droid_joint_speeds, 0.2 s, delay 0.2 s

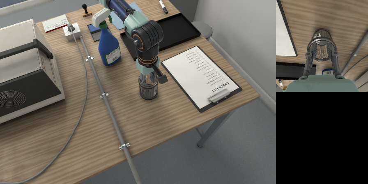R joints -15 12 63 0 -76 7, 382 104 939, 0 0 -100, 15 -99 0, 32. Torso joints 581. Camera 765 -69 1538, -50 16 -85, 40 91 -7

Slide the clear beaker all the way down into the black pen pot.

[0.00, 0.01, -0.01, 0.00, 0.01, 0.00, 0.77, 0.000]
